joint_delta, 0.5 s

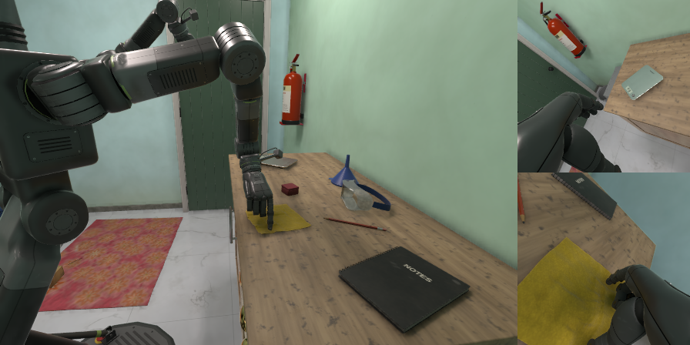R joints -66 139 19 99 97 -72 170, 357 -438 907, 0 -1 -100, -59 -81 0, 72, tips 17 -13 122, 16 104 124, 6 43 74, -10 40 66, -21 39 60. L joints 102 2 -55 70 53 -109 53, 530 -20 1328, 0 0 -100, -100 0 0, 96, tips 15 12 123, 21 -106 124, 4 -106 125, -13 -107 122, -28 -104 102. Torso joints 377. Camera -210 -790 1274, 79 52 -32, 55 -84 2

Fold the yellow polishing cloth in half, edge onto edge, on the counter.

R496499501497501503498474t502510502i500483504m500500500r500500500l500500500 L500498499496499501499500
